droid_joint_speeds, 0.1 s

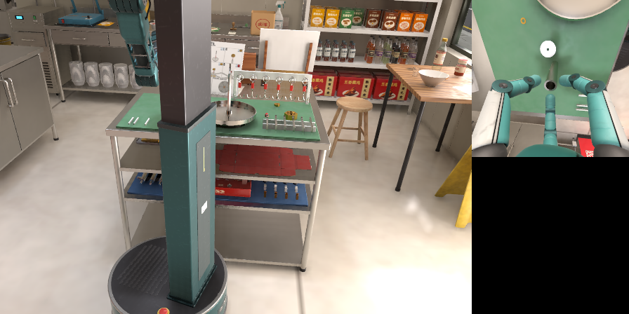R joints 73 22 95 -23 -76 -152, 179 -488 977, -3 -12 -99, 24 96 -12, 35, tips 0 -27 152, 22 13 152, -21 12 152. Torso joints 775. Base. Camera -663 1072 1558, 28 -82 -49, -94 -34 4

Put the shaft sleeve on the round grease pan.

[0.00, -0.06, -0.15, -0.02, 0.19, 0.09, 0.80, 0.000, 0.000, 0.000, 0.000, 0.000, 0.000, 0.000, 0.000, 0.000, 0.000, 0.000, 0.000, 0.00]
